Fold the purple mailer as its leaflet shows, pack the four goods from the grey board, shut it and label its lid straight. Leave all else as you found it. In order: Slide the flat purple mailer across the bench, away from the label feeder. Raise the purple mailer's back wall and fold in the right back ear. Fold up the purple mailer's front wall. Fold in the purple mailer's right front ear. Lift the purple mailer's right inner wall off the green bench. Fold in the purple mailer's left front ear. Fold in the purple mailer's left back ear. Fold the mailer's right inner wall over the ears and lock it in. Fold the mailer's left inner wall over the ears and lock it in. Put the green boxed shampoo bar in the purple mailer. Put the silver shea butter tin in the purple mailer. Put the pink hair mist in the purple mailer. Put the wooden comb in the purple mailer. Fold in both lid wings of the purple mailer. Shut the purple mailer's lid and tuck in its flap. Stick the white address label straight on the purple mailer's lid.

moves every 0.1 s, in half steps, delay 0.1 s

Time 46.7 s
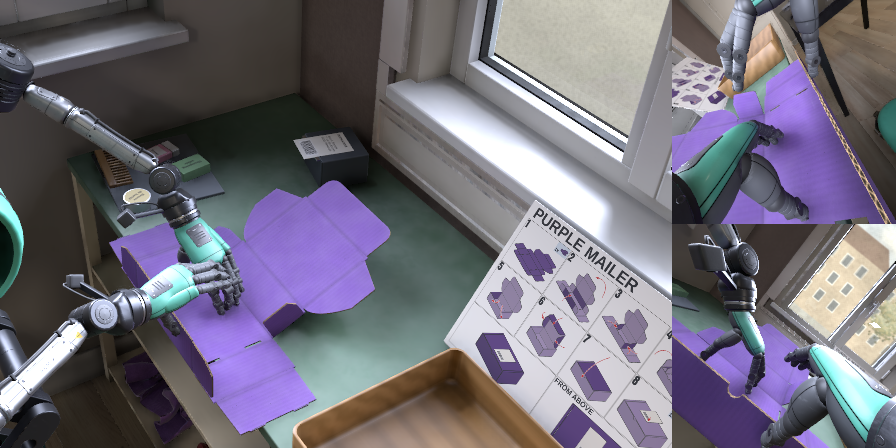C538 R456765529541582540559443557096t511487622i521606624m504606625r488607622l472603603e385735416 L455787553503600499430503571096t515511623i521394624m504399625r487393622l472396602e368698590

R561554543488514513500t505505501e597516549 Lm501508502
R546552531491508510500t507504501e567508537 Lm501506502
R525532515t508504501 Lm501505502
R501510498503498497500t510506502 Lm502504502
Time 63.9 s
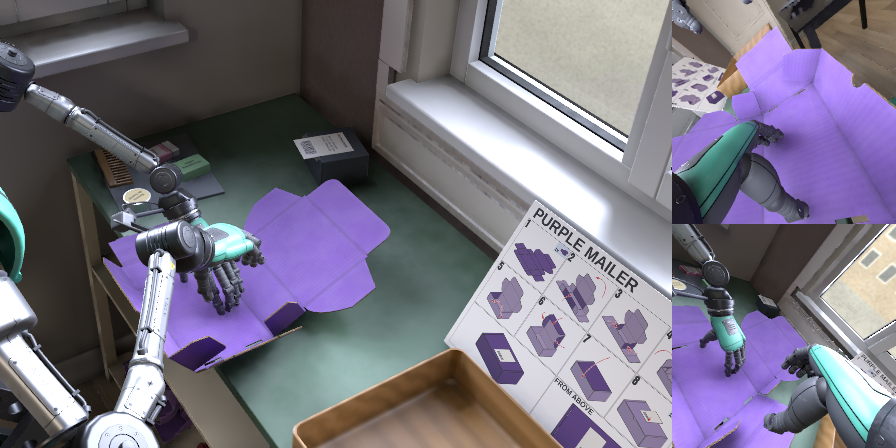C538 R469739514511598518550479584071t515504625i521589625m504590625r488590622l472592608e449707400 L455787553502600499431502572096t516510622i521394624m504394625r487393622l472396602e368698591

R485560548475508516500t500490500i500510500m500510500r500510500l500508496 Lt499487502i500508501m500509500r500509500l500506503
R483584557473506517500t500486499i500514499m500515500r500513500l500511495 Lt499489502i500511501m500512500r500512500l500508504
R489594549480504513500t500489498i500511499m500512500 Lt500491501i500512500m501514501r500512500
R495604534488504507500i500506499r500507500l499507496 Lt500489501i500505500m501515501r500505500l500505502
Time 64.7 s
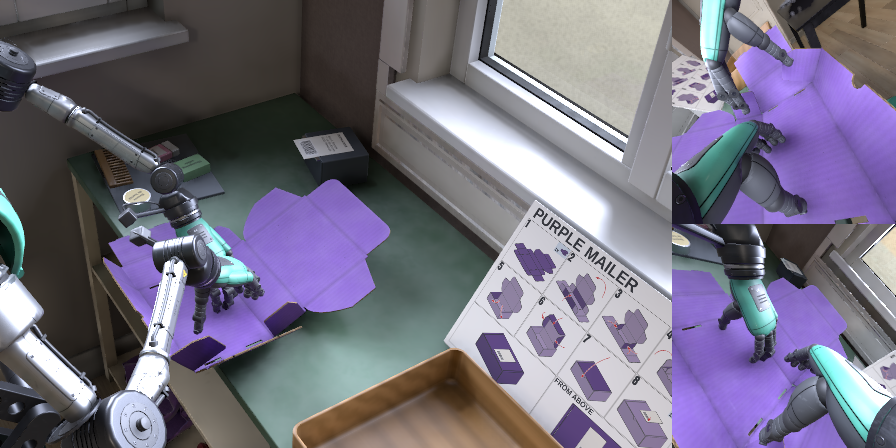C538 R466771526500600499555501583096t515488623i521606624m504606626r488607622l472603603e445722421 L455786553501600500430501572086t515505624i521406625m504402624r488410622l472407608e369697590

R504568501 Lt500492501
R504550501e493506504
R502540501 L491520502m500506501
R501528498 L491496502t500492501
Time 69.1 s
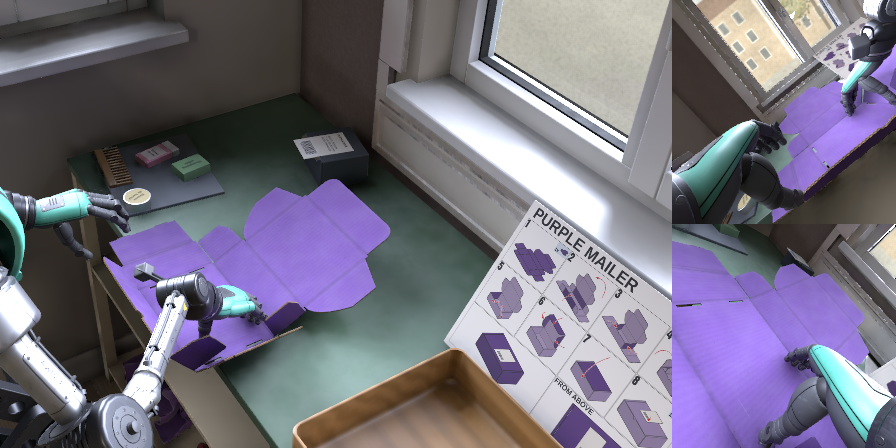C538 R466786528503600503554496584096t515488623i521606624m504607625r488607622l472605602e442725422 L410764561551584520422555469070t515496625i521411626m504411625r488410622l473408608e305696588

hold
Rt501504500m500482502
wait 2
Rt500504501 L507516498502510494500
Rt500504501 L512532495503518488500
Rm501483502 L512542493504522485500e510520494
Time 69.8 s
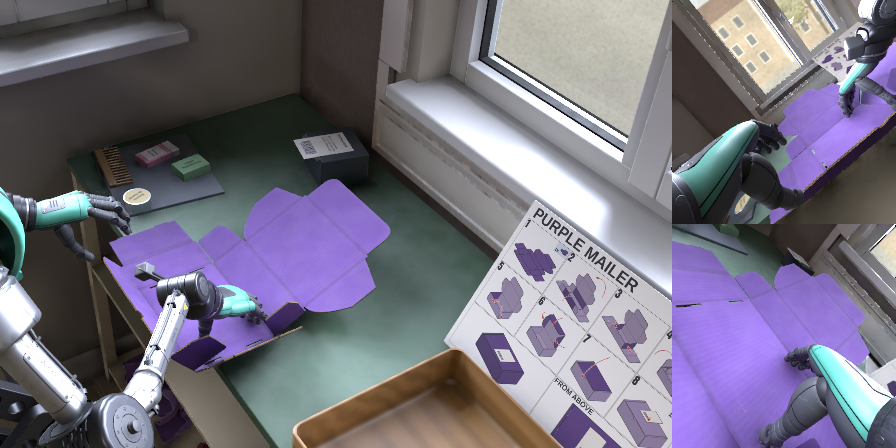C538 R467786528502600503554497584096t516489622i521606624m504606625r488607622l472605602e442725422 L411766560554582519422557473070t515496625i521411626m504411625r488410622l473408608e306696588

L514542493504522485500
L514542495504522485500
L515536498502522486500
L528504512502518494500
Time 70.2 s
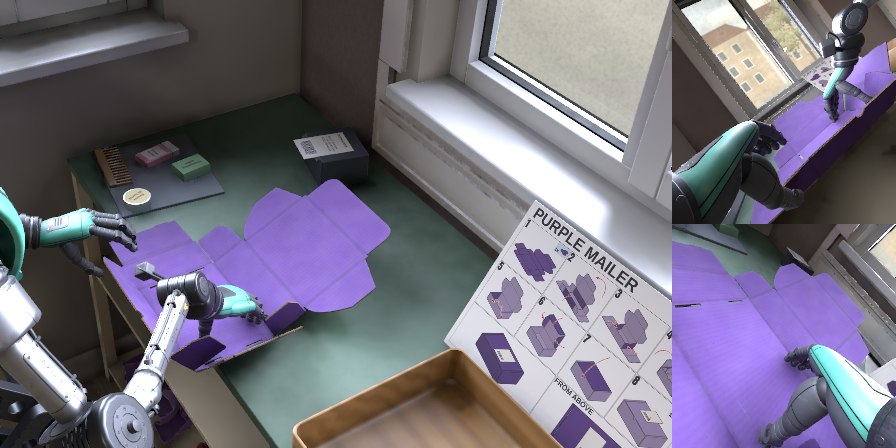C538 R467786528502600502555497584096t516489622i521606624m504606625r488607622l472605602e442725422 L414775559566574510427567488070t515496625i521411626m504411625r488410622l473408608e308702586

L545470526499510504500
Rm500484503 L559456528499498510500
L569460514498488514500t500499500
Rt499504501m500485503 L569468491496478515500
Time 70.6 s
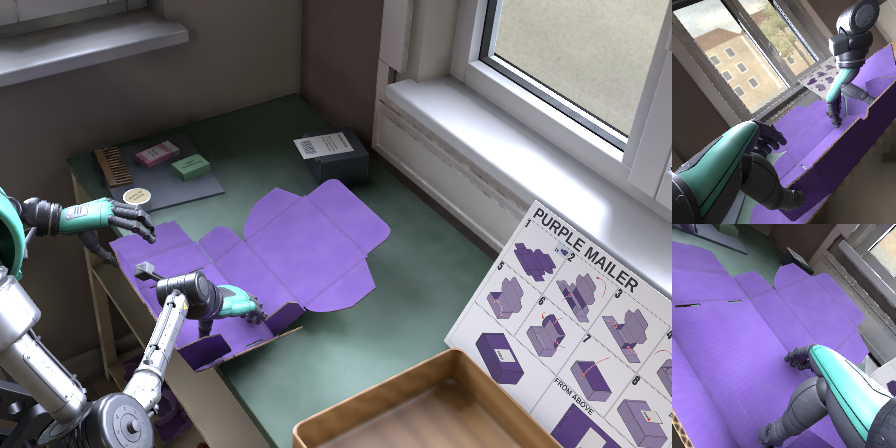C538 R467786528503600503555496584096t516489622i521606624m504605625r488607622l472605602e442725422 L423769563563577509424564489073t515498624i521411626m504411625r488410622l473408608e310700588

L564478471496472515500t501496500
Rm501486502 L551496456495470517500t502494500
L538512444495470517500t504493501e558572462
Rt502503501m501489502 L517528436493468517500t505492501
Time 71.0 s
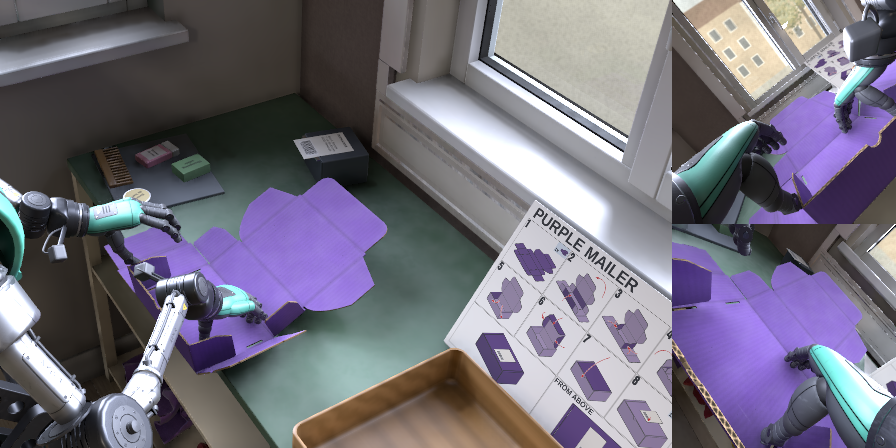C538 R467786528503600503555496584096t513489622i521606624m504602626r488607622l472605602e442725422 L435767556550585518421553471072t510498624i521411626m504411625r488410622l473408608e321714582

Rt503503501 L501536436494470515500t507494501
Rm500491503 L494530459495480509500t505497500
Rm500492502 L496510484t503499500
Rt504502500m500493502 L498478506t502501500
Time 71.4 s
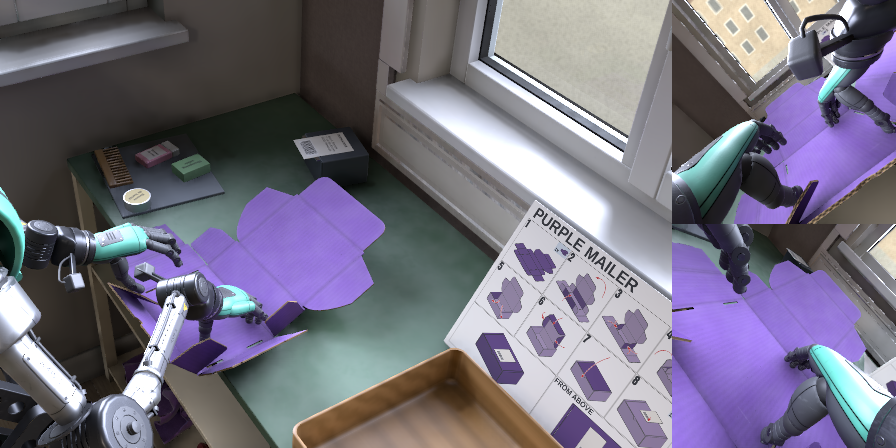C538 R467785528503600503555496584096t514490623i521606624m505603626r488607622l472605602e442725422 L435772547541588522422547458066t516491625i521411626m504411625r488410622l473408608e326723575

Rm499493502 L501450513t501503500
Rt504502501m499494502 L500436515t500503500
Rt504503501m499495502 L501438513t500504500
L502462509t500503500e502488515
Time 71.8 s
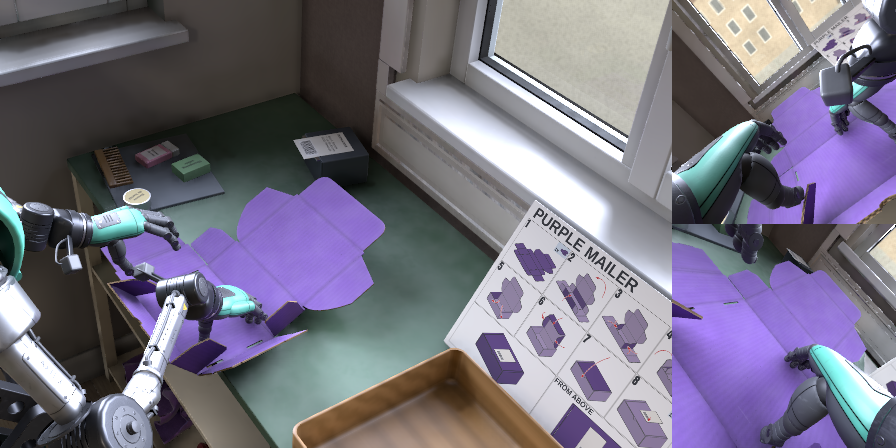C538 R466785528503600503554496584096t515490623i521606624m504603626r488607622l472605602e442725422 L434760550541588522422547458068t517494625i521411626m504411625r488410622l473408608e324720578

Rm499496502 L503486505t498502500e506494510
Rt504502501m499497502
hold
Rm499498501
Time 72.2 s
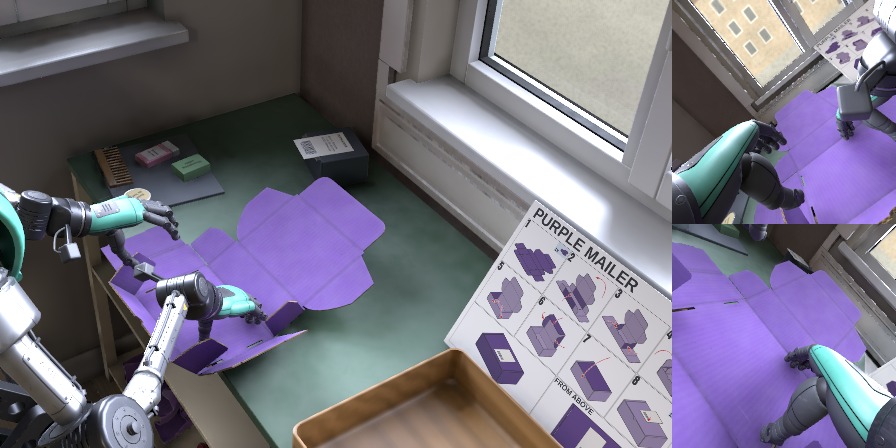C538 R466785528503600503554496584096t515491623i521606624m504603626r488607622l472605602e442725422 L434758550541588522422547458070t515496625i521411626m504411625r488410622l473408608e325719579

Rm499499501
Rt505501500 L503502503
Rm499500501 L505502503
hold
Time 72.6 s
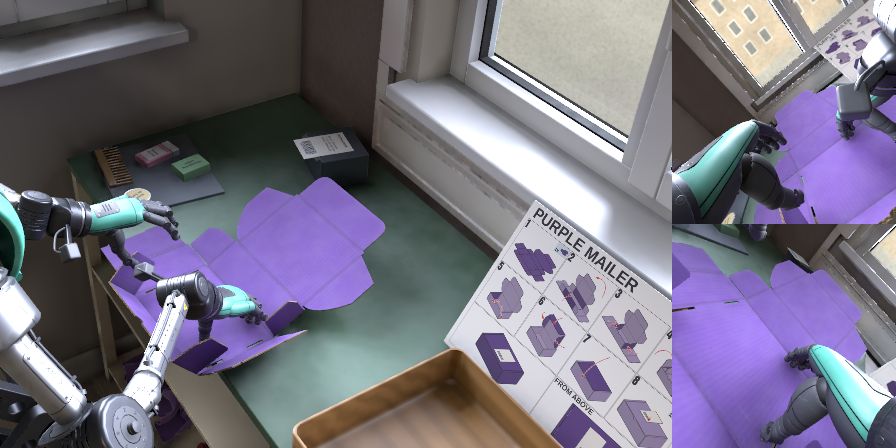C538 R466786528503600502554497584096t515491623i521606624m504604625r488607622l472605602e442725422 L434758550541588522422547458070t515496625i521411626m504411625r488410622l473408608e325719579

Rm499501501
Rt504500500
Rm499501501
Rm499502501
hold
Rm499503501
hold
Rt505500500
Rm499504501
hold
Rm499505501
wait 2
Rm498505501
hold
Rt503500500m498506500
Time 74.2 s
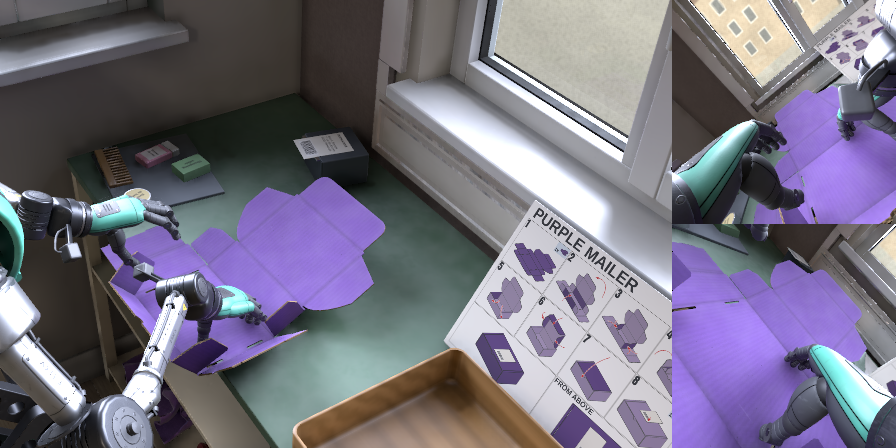C538 R466786527503600502554497584096t516491622i521606624m504605626r488607622l472605602e442725422 L435758550542588522422547458070t515496625i521411626m504411625r488410622l473408608e325719579

hold
hold
Rm499505500
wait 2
Rt502500500
hold
L494506492502500499500
L466520464505504491500
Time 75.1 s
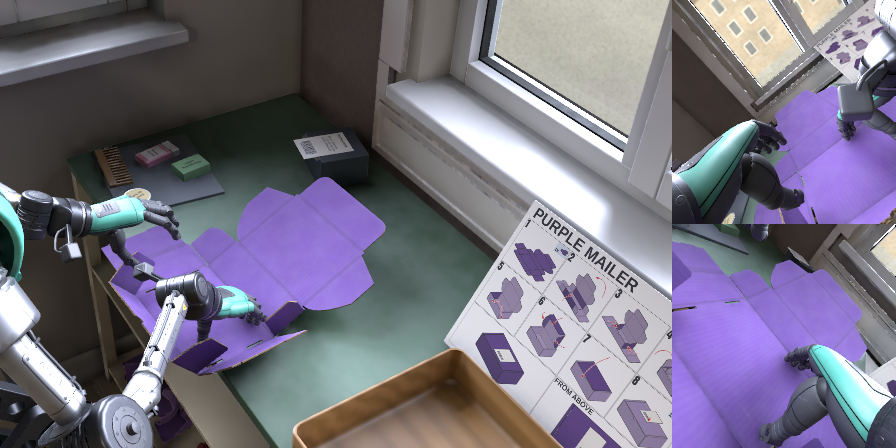C538 R466786527502600502554497584096t516492622i521606624m504607625r488607622l472605602e442725422 L435758550542588522422547458070t515496625i521411626m504411625r488410622l473408608e325719579

L446536440509508484500
L453554442509510482500
L483558464506506487500
Rt502500500 L527544501499500502500e522516489
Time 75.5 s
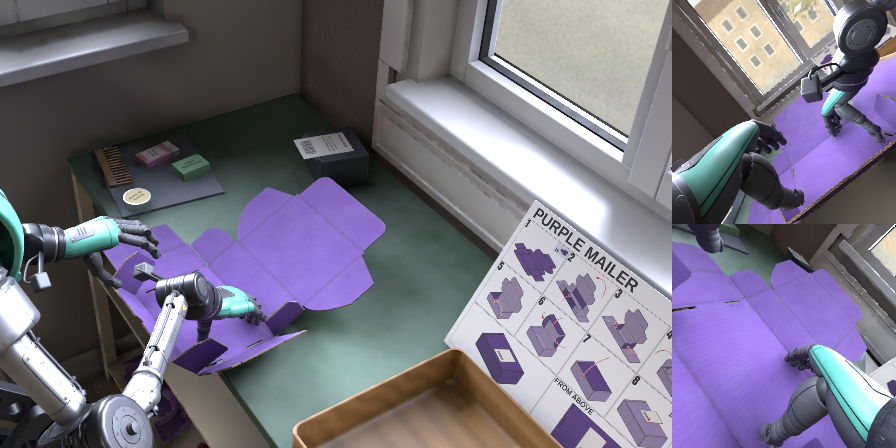C538 R466786527502600502555497584096t516492622i521606624m504607625r488607622l472605602e442725422 L426764541551583525426556464070t515496625i521411626m504410625r488410622l473408608e319721574

Rm500504500 L558522530491496518500e545510504
L569502543486496527500e552504514
Rm500504501 L558496538486498527500e547500517
L533494523491500518500t500498500
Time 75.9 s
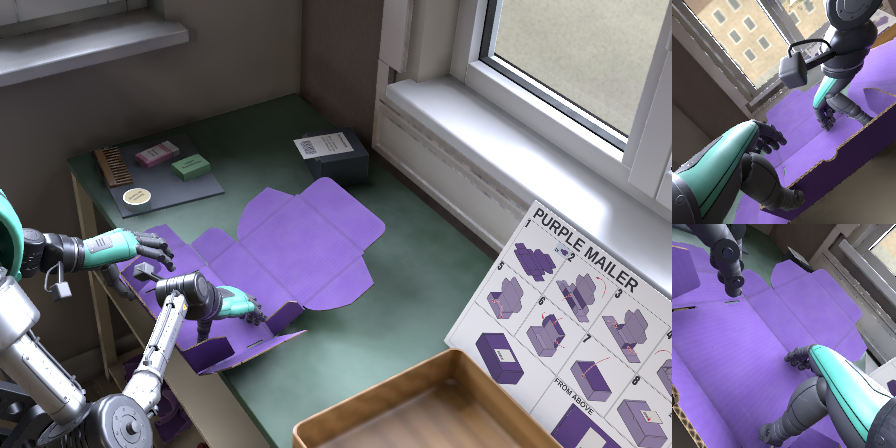C538 R466786527502600502555497584096t516492622i521606624m504607625r488607622l472605602e442725422 L435770545541589521421546460072t515498624i521411626m504410625r488410622l473408608e328723575

L508484510495498509500
L476450504493496512500t500495500
Rt501500500 L462426517488494522500
L473440553487494525500t500497500
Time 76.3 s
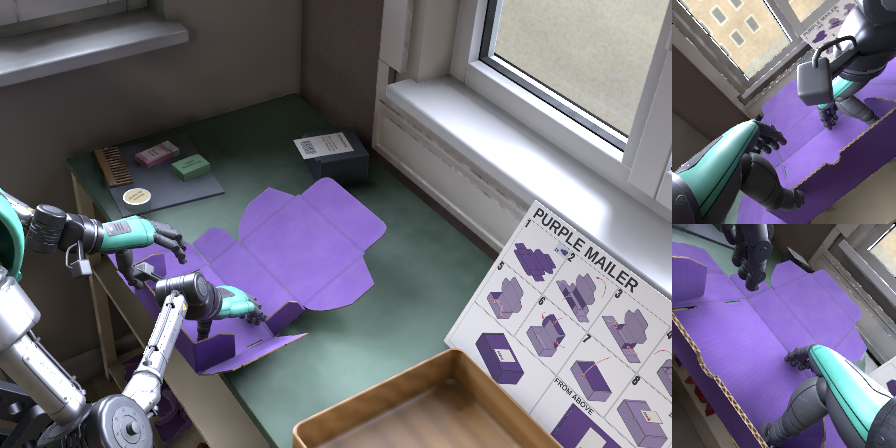C538 R466786527502600502555497584096t517492622i521606624m504607625r488607622l472605602e442725422 L434763547531594516417535456070t515495624i521411626m504410625r488410622l473408608e328720578

Rt500500501m500503500 L496466586487494525500t500501500
L507480603486494523500
L510482608486494523500e504444547
L513484607486494523500
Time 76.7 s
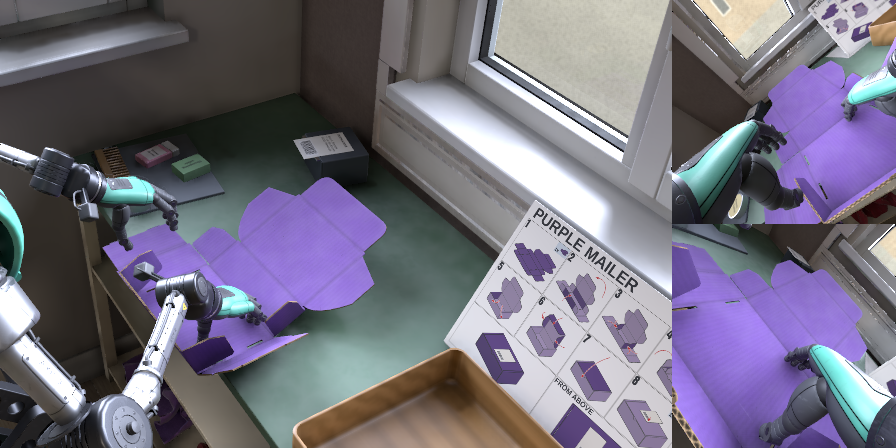C538 R466786527502600502555497584096t517492623i521606624m504606625r488607622l472605602e442725422 L432756564514599507415516450070t515495624i521411626m504410625r488410622l473408608e327710588

L517490606485492525500
L531506601483492524500
L543522596483492524500
L553540587485494525500
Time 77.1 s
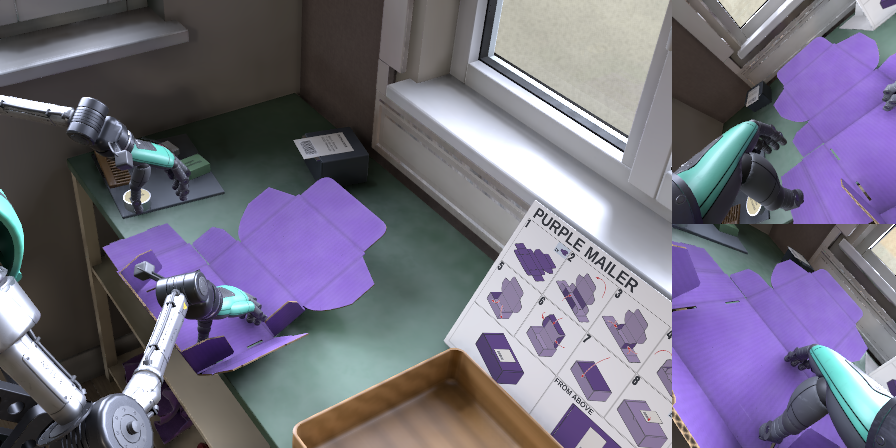C538 R466786527502600502555497583096t517492623i521606624m504607625r488607622l472605602e442725422 L435755582499600498416498445070t515496624i521411626m504410625r488410622l473408608e331705592

L559550580486494523500
L563556575486494521500
L556558561489494520500
Rt499500500m501503501 L527560522491496516500
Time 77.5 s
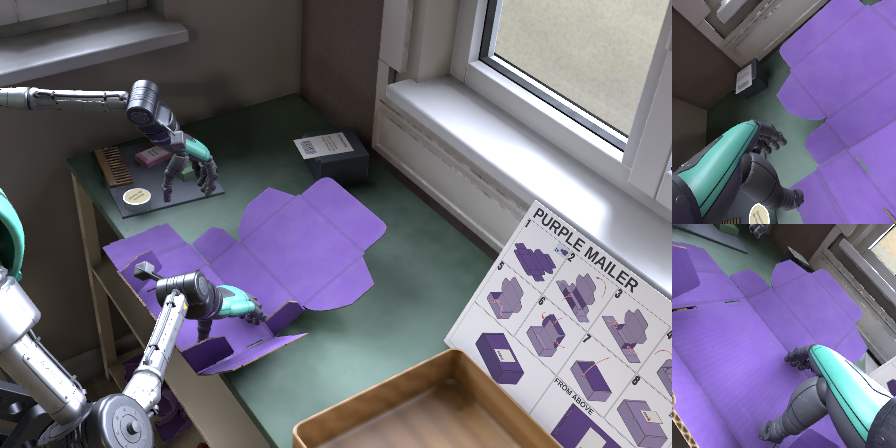C538 R466786527502600502555497583096t517492623i521606624m504607625r488607622l472605602e442725422 L446765600481597485421476443070t515496624i521411626m504410625r488410622l473408608e353708589

L499562487495498511500
L487562470496500507500
L493554463497500505500
L508544455497500505500
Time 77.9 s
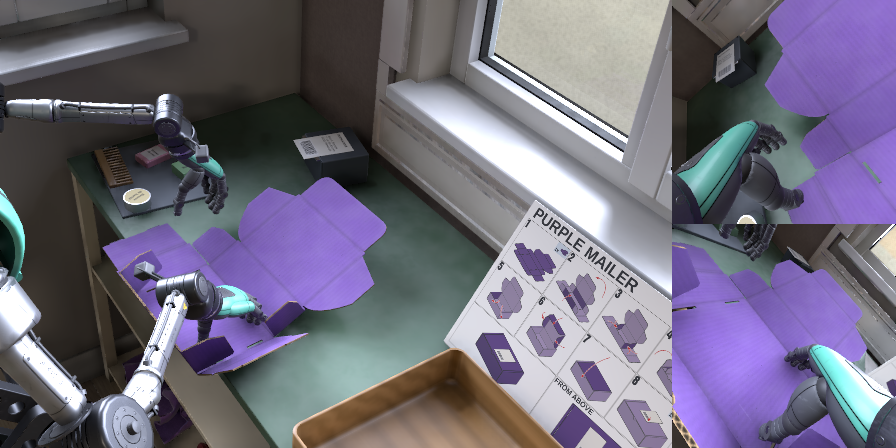C538 R466786527502600502555497583096t517492623i521606624m504607625r488607622l472605602e442725422 L447776598474595481424467444070t515496624i521411626m504410625r488410622l473408608e356711586

L517526453496500501500e514508487
L508500463489502487500
L491480479486502476500
L477478484485502469500i501502500
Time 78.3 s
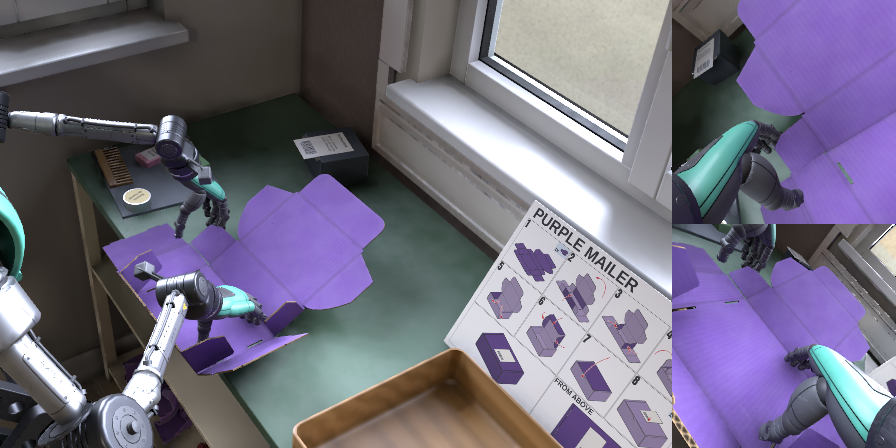C538 R466786527502600502555497583096t517492623i521606624m504606625r488607622l472605602e442725422 L448780589475594477423466445070t515496624i520410626m504410625r488410622l473408608e357713584

Rm500503500 L478480482486502467500
L481484478486504467500
L486488476486504467500
L489490472486506467500
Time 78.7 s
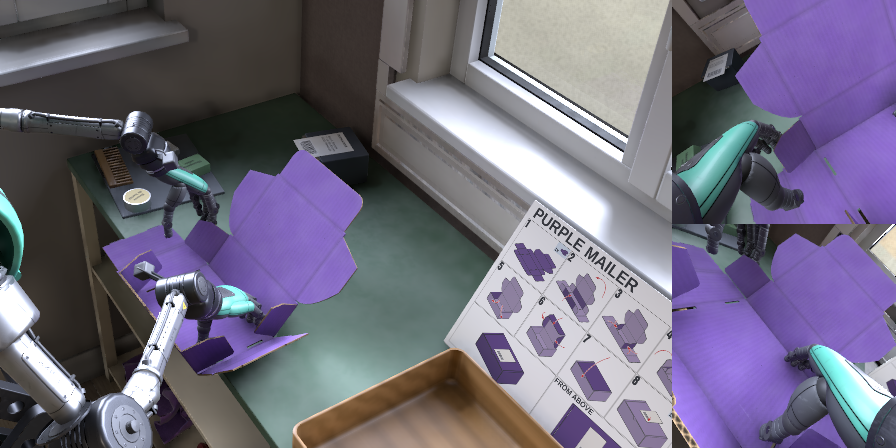C538 R466786527502600502555497583096t516492623i521606624m504607625r488607622l472605602e442725422 L444776585497595468417480449070t515496624i520411625m504410625r488410622l473408608e341713586

Rt499501500 L494490467488508468500
L509492457496508470500i501501500
L527496447504506476500
L542506445518502488500
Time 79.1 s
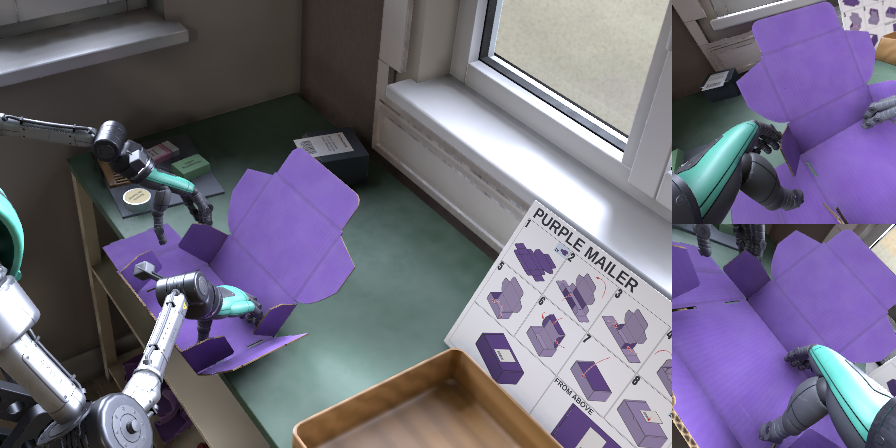C538 R466786527502600502555497583096t516492623i521606624m504607625r488607622l472605602e442725422 L444774578516591461411496454070t515496624i521411625m504410625r488410622l473408608e330713585

Rt499501500m501502501 L548516453527496499500
L547526465531490506500
L544530476533488509500
Rm501502501 L540534484534486513500i501499500
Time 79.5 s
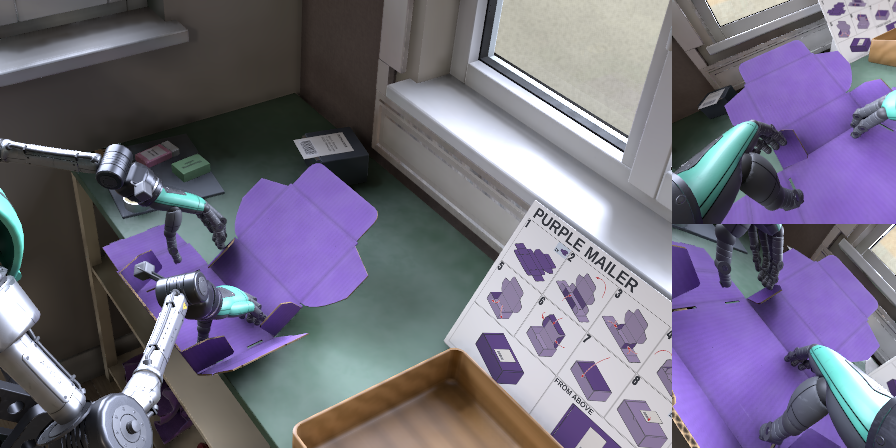C538 R466786527502600502555497583096t516492623i521606624m504607625r488607622l472605602e442725422 L453777568520596479413508452069t515496624i521412625m504410625r488410622l473408608e339724575

L532530488530488512500
L520518495518492509500
Rt498501500 L506500502
L494468507i500499499
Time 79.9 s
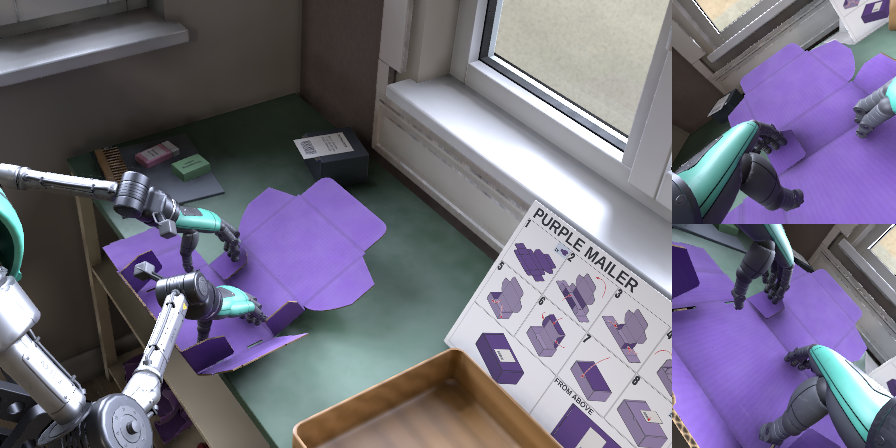C538 R466786527502600502555497583096t517492623i521606624m504607625r488607622l472605602e442725422 L458781566515599496415511448070t515496624i522412625m504410625r488410622l473408608e345728569

L485442508
L483428508i499498500
Rm501501501 L485434508499504502500i499499500
L492456508501518502500e488474536
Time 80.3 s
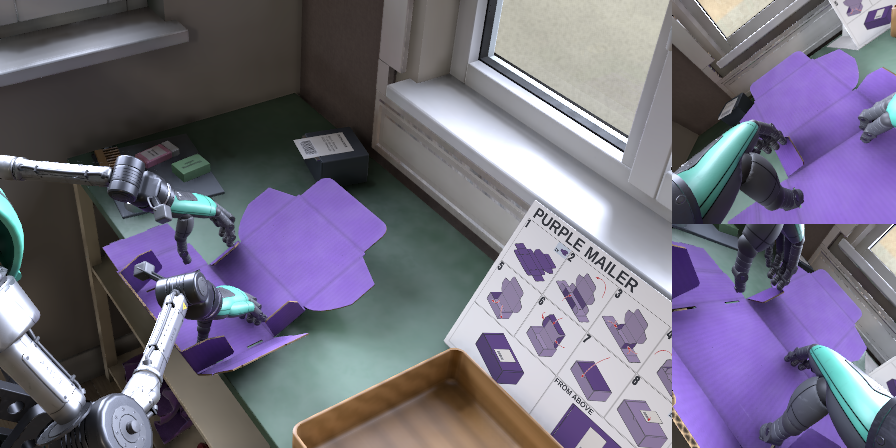C538 R466786527502600502555497583096t516492623i521606624m504607625r488607622l472605602e442725422 L455771567514599497415511448070t515496624i522410625m504410625r488410622l473408608e343726572

L496480507501532502500i500501500
L498490508501536502500
L498490506501538504500
L498490506501538504500
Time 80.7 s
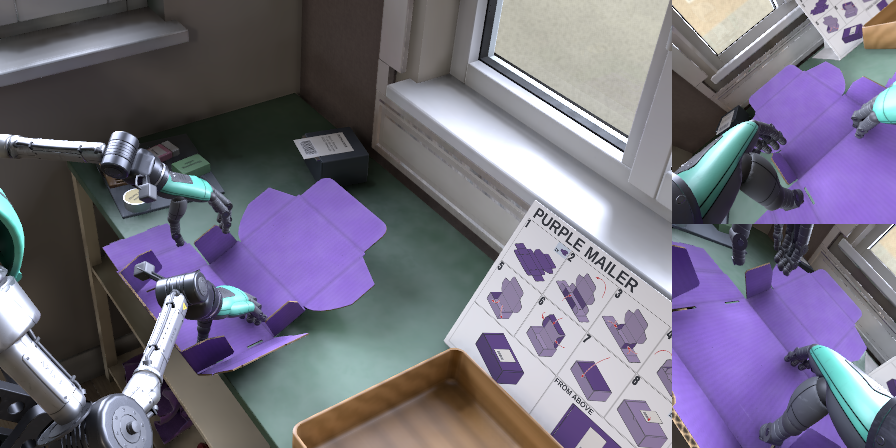C538 R466786527502600502555497583096t516492622i521606624m504607625r488607622l472605602e442725422 L453764569513599495407510464070t515496624i521411625m504410625r488410622l473408608e341721579

L500488508501538504500
Rt497502501m501501502 L498490508501538502500
L498490506501536502500
L498490506501536504500
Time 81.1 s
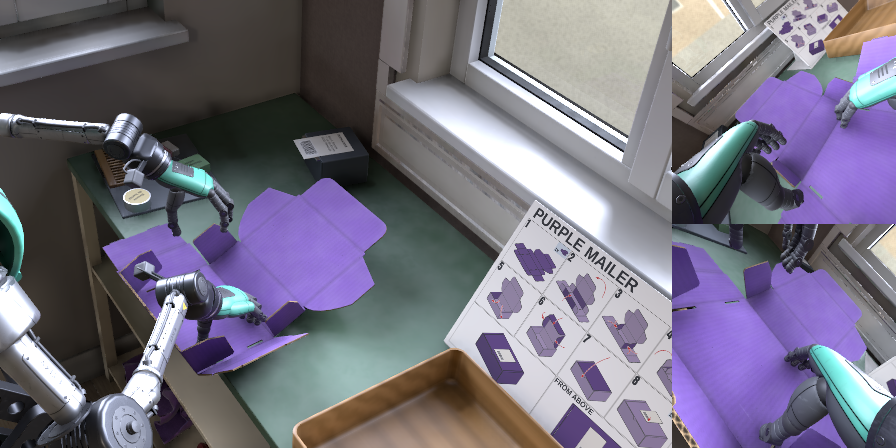C538 R466786527502600502555497583096t516492623i521606624m504607625r488607622l472605602e442725422 L452761570509599494401508491070t515496624i521411625m504410625r488410622l473408608e340714586

Rm501501501 L500490508501538504500
Rt497501500 L500492508501538502500
L502494509501538502500
L504494507501536502500
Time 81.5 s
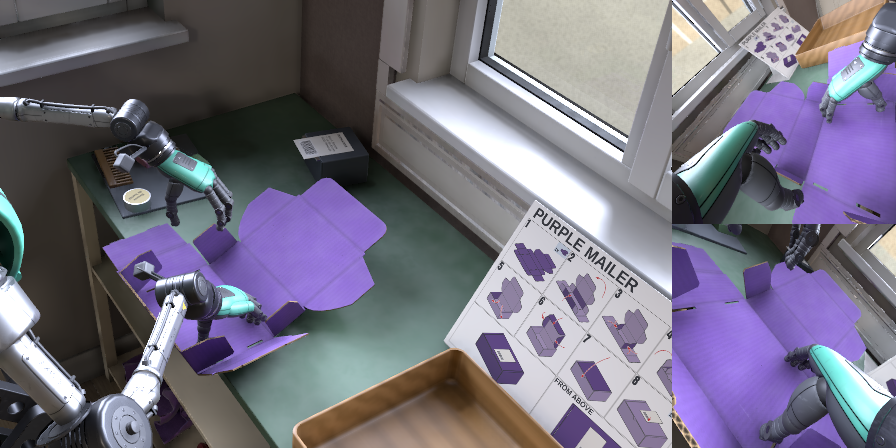C538 R466785527502600502555497583096t516492623i521606624m504607626r488607622l472605602e441725422 L452759571505600493402506517070t515496624i521411625m504410625r488410622l473408608e342710589

L508496508501536504500
Rm501501500 L510498511503538505500
L510498511503538503500
L511500511501538502500
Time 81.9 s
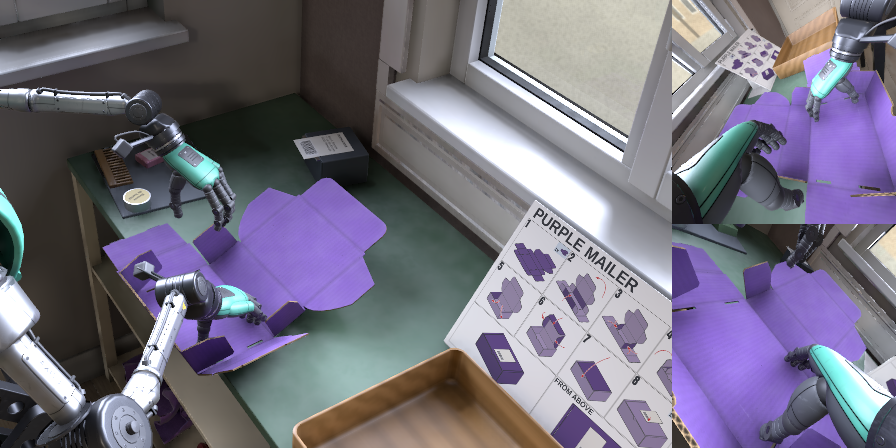C538 R466786527502600502556497583096t516492623i521606624m504607626r488607622l472605602e441725422 L452758572501600494410504542070t515496624i521411625m504410625r488410622l473408608e347707590

L513502512501538502500
L513504512501538502500
L513504512503536503500
Rm502501501 L514504510503536503500
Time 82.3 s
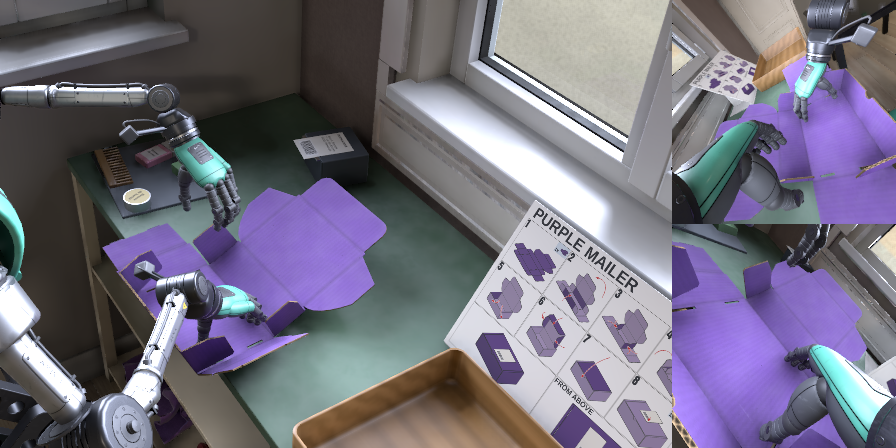C538 R466786528502600502555497583096t516492623i521606624m504607625r488607622l472605602e442725422 L454758575498600495427502568070t515496624i521411625m504410625r488410622l473408608e358706589

L514502510501532502500
L509502506499520502500
Rt496501500
hold
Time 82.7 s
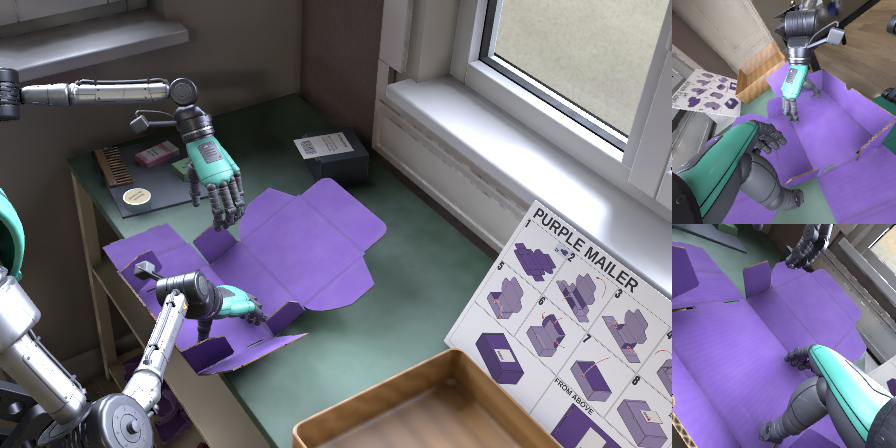C538 R466786528502600502556497583096t516492623i521606624m504607625r488607622l472605602e442725422 L456758576496600497440500580070t515496624i521411625m504410625r488410622l473408608e364705588

Rm501501502
hold
hold
hold
hold
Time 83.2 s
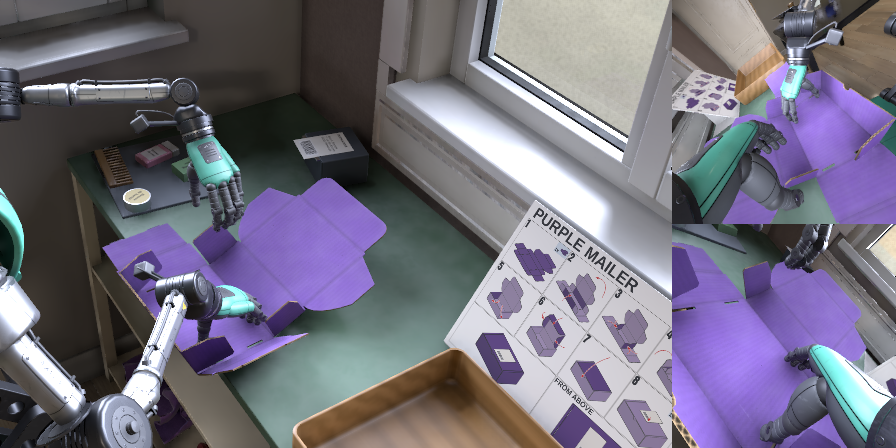C538 R466786527502600502556497583096t515492623i521606624m504607626r488607622l472605602e441725422 L456758576496600497440500580070t515496624i521411625m504410625r488410622l473408608e364705588

Rm501500501
hold
Rt499501500
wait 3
Rt500501500
Rt500502500m501500500
hold
Rt500502501
hold
Rt500502501
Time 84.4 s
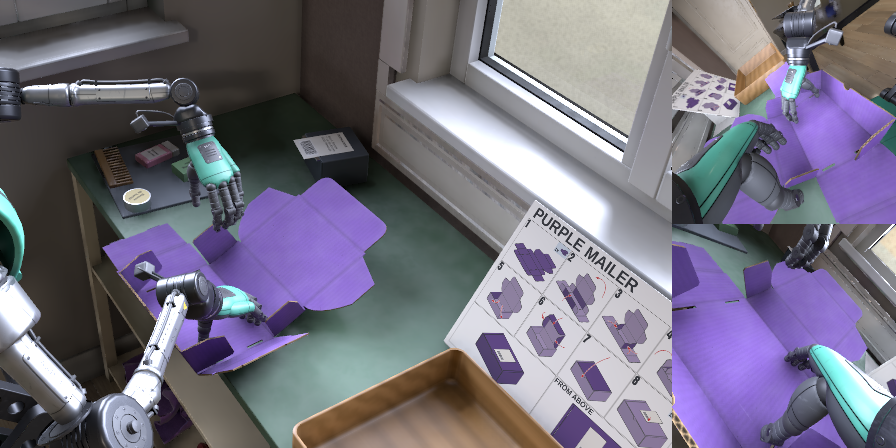C538 R466786527502600502555498583096t515491622i521606624m504607624r488607622l472605602e442725422 L456758576496600497440500580070t515496624i521411625m504410625r488410622l473408608e364705588

Rm501500502
Rt501501500
hold
hold
hold
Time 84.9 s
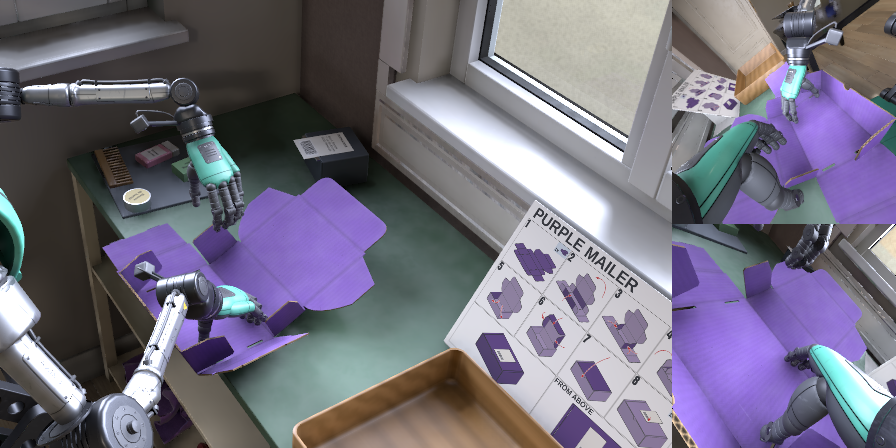C538 R466786527502600502555497583096t515491623i521606624m504607625r488607622l472605602e442725422 L456758576496600497440500580070t515496624i521411625m504410625r488410622l473408608e364705588

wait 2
Rt501502501m500500502
L503508503t500497500i500504500m500503500r500503500l500504501
Rt502502501 L501536504t500495500i500507500m500505500r500505500l500506501
Rt502501500 L498568506500502500500t500495500m500505500r500505500l500506501
L498576506t500495500i500506500m500505500r500505500l500505500
L501562502t500495500i500506500m500505500r500505500l500504500
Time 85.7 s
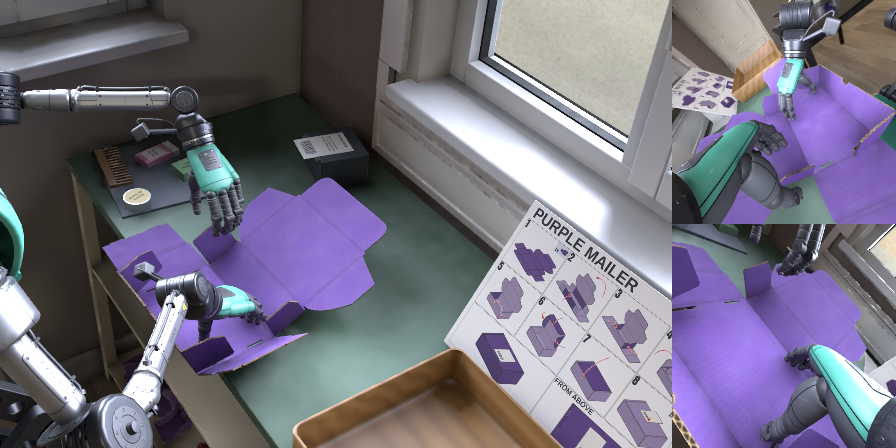C538 R466785527502600502555497584096t515492623i521606624m504607626r488607622l472605602e442725422 L455765576496600497441500580061t515492624i521417625m504415625r488414622l473414609e364707586

L503536503t500496500m500505500r500505500l500503500
L502516501t500496500i500505500m500505500r500505500l500504500
Rm500500501 Lt500496500i500505500m500505500r500505500
Lt500496500m500505500r500505500l500503500
